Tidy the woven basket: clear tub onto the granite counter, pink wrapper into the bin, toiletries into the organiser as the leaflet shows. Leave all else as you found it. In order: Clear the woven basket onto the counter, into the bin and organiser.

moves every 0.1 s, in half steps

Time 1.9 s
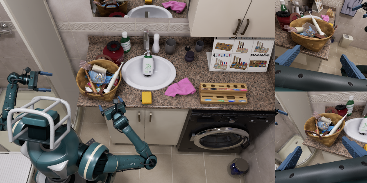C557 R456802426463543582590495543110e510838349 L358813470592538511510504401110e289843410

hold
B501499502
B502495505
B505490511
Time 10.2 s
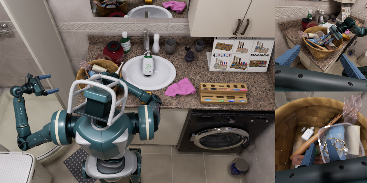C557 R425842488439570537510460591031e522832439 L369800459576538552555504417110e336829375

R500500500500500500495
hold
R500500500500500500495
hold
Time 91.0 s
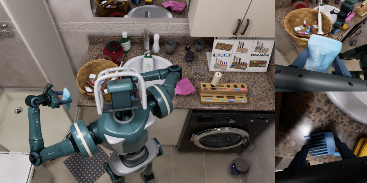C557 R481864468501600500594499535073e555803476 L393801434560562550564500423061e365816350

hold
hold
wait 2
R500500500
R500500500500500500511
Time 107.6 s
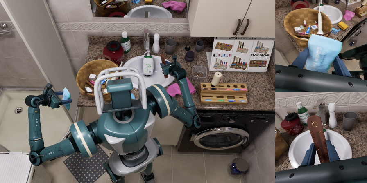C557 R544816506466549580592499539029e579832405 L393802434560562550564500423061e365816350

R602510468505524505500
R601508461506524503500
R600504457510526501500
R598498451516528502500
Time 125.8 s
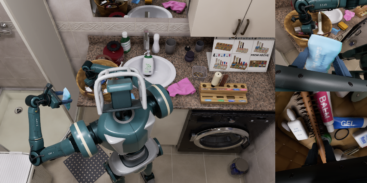C557 R426858481518596477570504571019e487801469 L393802434560562550564500423061e365816350

R500476498500500500493
R500458500
R502444502
R504430502e508464519
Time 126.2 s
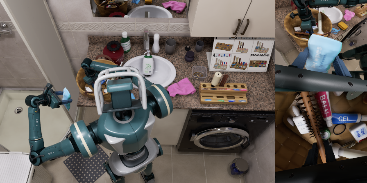C557 R426850481518596477570504571019e488798471 L393802434560562550564500423061e365816350

R506416503e509442527
R506406503500498500500e511426527
R510402503e511418525
R515414508507498507500e533422530
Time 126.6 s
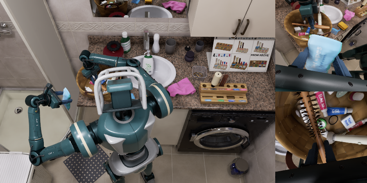C557 R427831481517596478570504572019e490784477 L393802434560562550564500423061e365816350

R524434515520496522500e574446541
R536452518528492535500
R542462521531492542500
R542464521533492542500
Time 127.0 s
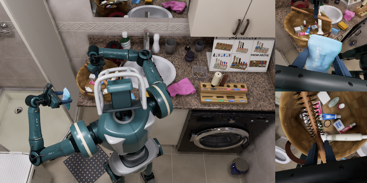C557 R433819486495600497565506576019e510776486 L393802434560562550564500423061e364816350

R540464521534492540500
R540462521534492540500e608516505
R542460521533490542500
R542460519534490540500
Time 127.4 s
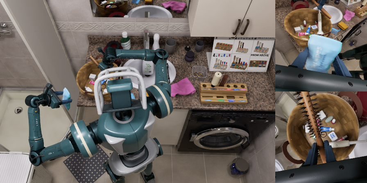C557 R442810490464591520558505581019e535778487 L393801434560562550564500423061e365816350

R542458519534492540500
R540456519533492542500
R540456519533492542500
R533464514527494531500
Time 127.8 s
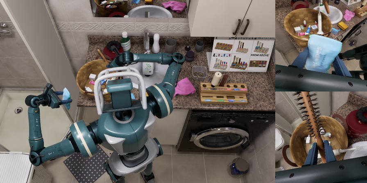C557 R451801495437568537551501586019e559781481 L393802434560562550564500423061e365816350

R517482506512496516500
hold
hold
hold
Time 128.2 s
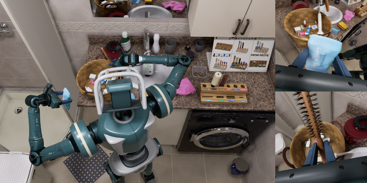C557 R453799495431561539550500587019e564782479 L393802434560562550564500423061e365816350

hold
Re494524499
Re488544499
Re484550498
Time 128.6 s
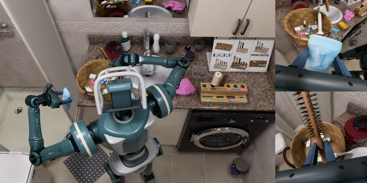C557 R453799495432562539550500587019e563786478 L393802434560562550564500423061e365816349

Re480550498
Re478552495
R498498500e474552495
Re475552493
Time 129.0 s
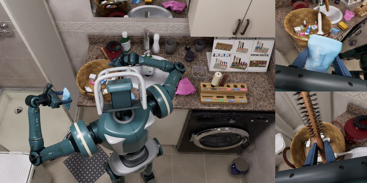C557 R453798495432562539550500587019e558797477 L393802434560562550564500423061e365816350

R500500500
hold
hold
Re496508500
Re485528494
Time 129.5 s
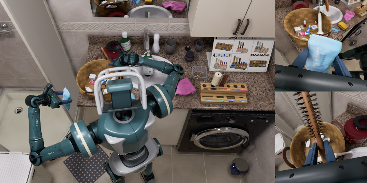C557 R453799495432562539550500587019e556802477 L393802434560562550564500423061e365816350

Re471546491
R500500500502500500500e461554485
Re458556483
R500498502e454552481
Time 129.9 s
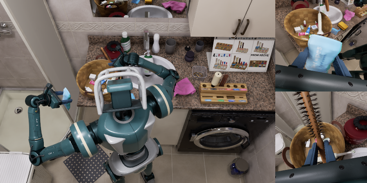C557 R453799495432561539550500587019e549812474 L393802434560562550564500423061e365816350

R519506506500504500500e481546476
R560518517502512502500e543530463
R596528525504520502500e591518448
R607530531504522502500
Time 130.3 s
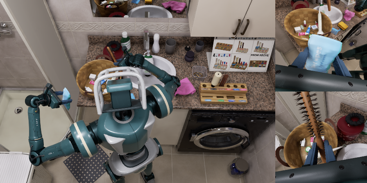C557 R465802499434560545557500582019e556820466 L393802434560562550564500423061e365816350

R605532532502522502500
R603530532502522504500
R605530530504522504500
R608528527504522502500e559512408
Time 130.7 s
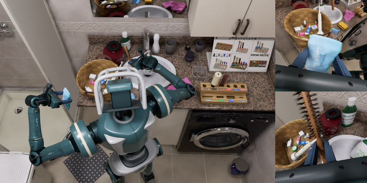C557 R488809506441557557569500572019e577820449 L393802434560562550564500423061e365816350

R608524521504524502500
R611522515504524502500
R614522509506524503500
R614518503506524503500
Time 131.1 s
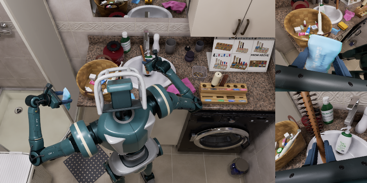C557 R512813509450554568580499560019e583825427 L393802434560562550564500423061e365816350

R615516495506526503500
R614516489504526502500
R613514483504524502500
R611514477506524503500
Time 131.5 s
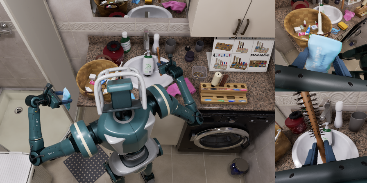C557 R537816507462551577590499544019e582829406 L393802434560562550564500423061e365816350

R608512470505524505500
R607510466505526505500
R603506462506524503500e475496423
R600504455506520501500e468498430
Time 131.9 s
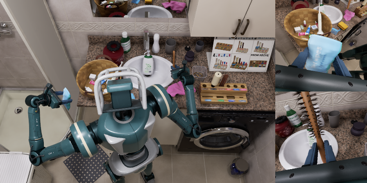C557 R560818500476546585596500528019e576830388 L393802434560562550564500423061e365816350

R595500449506518501500e461502439
R593496444506516501500e464500443
R594494440506516501500e470492446
R594494438508516501500
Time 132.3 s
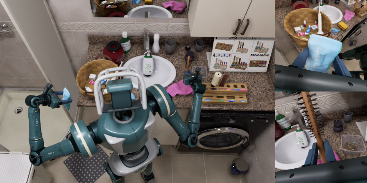C557 R581818488486542589599499515019e569829375 L393802434560562550564500423061e365816350

R592494438508516501500
R594492438506518501500
R596492439506518501500
R594492438506516501500
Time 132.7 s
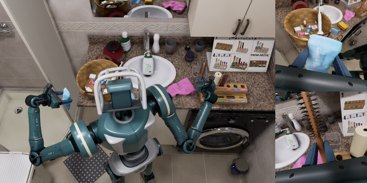C557 R602816475498538593600499503019e564827368 L393802434560562550564500423061e365816350

R576494451506514501500
R539498474
hold
hold
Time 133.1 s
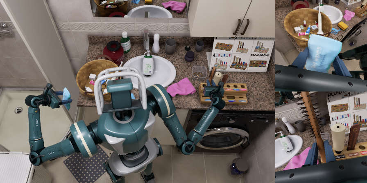C557 R612815468503535593600500497019e564826366 L393802434560562550564500423061e365816350

hold
hold
R501498526508500499500
R502500549518500498500
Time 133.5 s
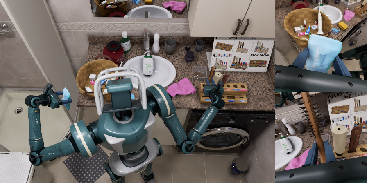C557 R612815472503531595600499497019e564827368 L393802434560562550564500423061e365816350

R503502557522500499500
R502504551522500499500
R500512532
R500520514
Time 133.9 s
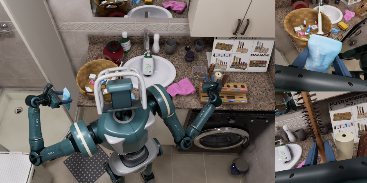C557 R612817481503520598600499497019e562834376 L393802434560562550564500423061e365816350

R500514504502502500500
R500506500
R500500498500500500500
hold
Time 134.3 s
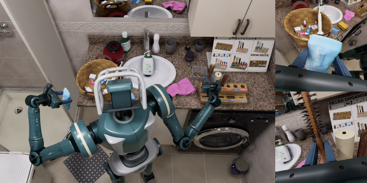C557 R612819481504519598600499496019e561835377 L393802434560562550564500423061e365816350

R500500500
R500504500
R500508498
R502512498
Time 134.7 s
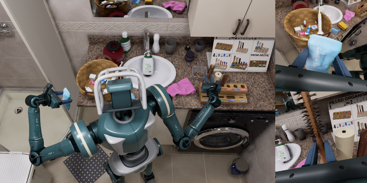C557 R612820481504519598600499496019e561835377 L393802434560562550564500423061e365816350

R502512498
R500510500
R498510500
R500510500
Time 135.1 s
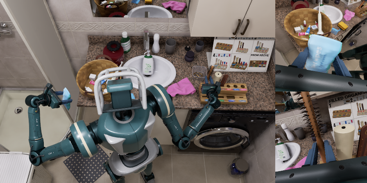C557 R612822480504519598600499496019e559836377 L393802434560562550564500423061e365816350

R500510500
R500510500
R500512500
R500512500
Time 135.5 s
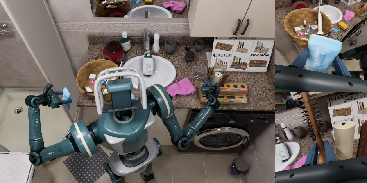C557 R612825481503519598600499497019e558837377 L393802434560562550564500423061e365816350

R502510500
R502510500
R500510500
R500512498
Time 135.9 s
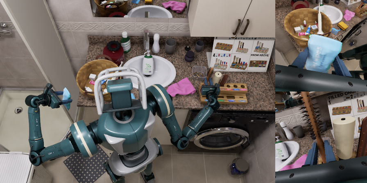C557 R612827481504519598600499497019e558837378 L393802434560562550564500423061e365816350

R500512500
R500510500
R500510500
R500512500
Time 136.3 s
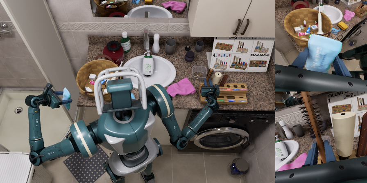C557 R612830480504519598600499497019e556838378 L393802434560562550564500423061e365816350

R500510500
R502510500
R502510500
R502512500
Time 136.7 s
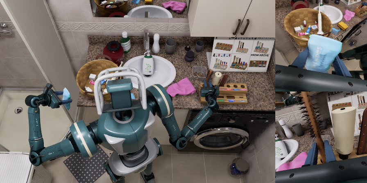C557 R612832480503519598600500497019e556838378 L393802434560562550564500423061e365816350

R502512500
R502512500
R502512500
R502510500
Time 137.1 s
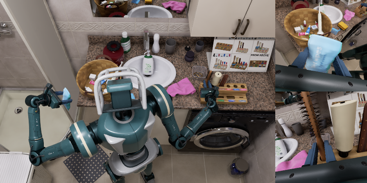C557 R612834480503520598600500497019e555839379 L393802434560562550564500423061e365816350

R502510500
R502512500
R502512500
R502512500
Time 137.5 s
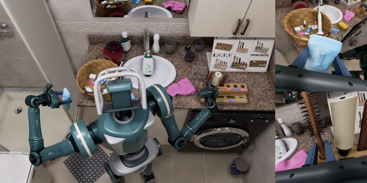C557 R612836480503519598600499497019e554839379 L393802434560562550564500423061e365816350

R502500500
hold
hold
hold
hold
